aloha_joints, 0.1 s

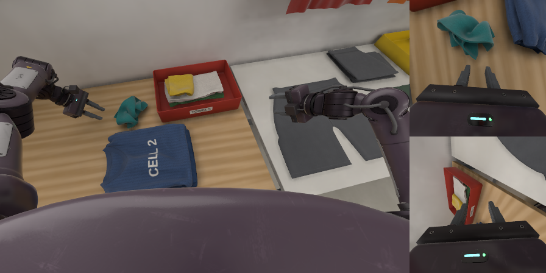R joints -1 50 9 117 -68 -19 -27, 507 -263 200, 58 41 -71, -58 -41 -71, 50. L joints 76 40 -120 18 -63 61 -15, 556 478 74, 10 -47 -87, -99 3 -14, 35. Torso joints 804. Base. Head 0 62. Camera 121 0 676, 47 0 -88, 0 -100 0
[1.327, 0.702, -2.086, 0.319, -1.103, 1.059, -0.256, 0.32, -0.025, 0.873, 0.163, 2.040, -1.189, -0.330, -0.464, 0.45, 0.804, 0.000, 0.000, 0.000, 0.001, 1.082]

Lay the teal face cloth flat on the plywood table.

[1.327, 0.705, -2.041, 0.329, -1.137, 1.019, -0.281, 0.32, -0.025, 0.873, 0.162, 2.040, -1.189, -0.330, -0.464, 0.45, 0.804, -0.002, 0.006, -0.005, 0.001, 1.081]
